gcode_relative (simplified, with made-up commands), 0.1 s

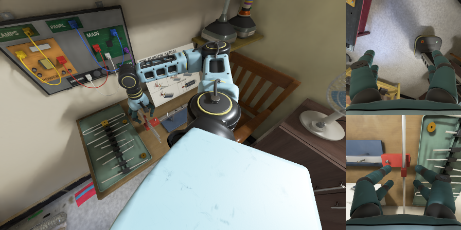R 360 -344 945, -5 -1 -100, 50 87 -4, 46, tips 19 -31 131, 19 31 131, -19 30 131, -19 -30 131. L 304 440 1112, 0 0 -100, 0 -100 0, 112, tips 19 66 131, 19 -66 131, -19 -66 131, -19 66 131. Base. Head -66 52. Camera 82 -68 1416, 25 -56 -79, -91 -41 0

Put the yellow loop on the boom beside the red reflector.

T1 G91 G1 X-0.3 Y0.7 Z5.5 A0.0 B0.0 C0.0 S46.2
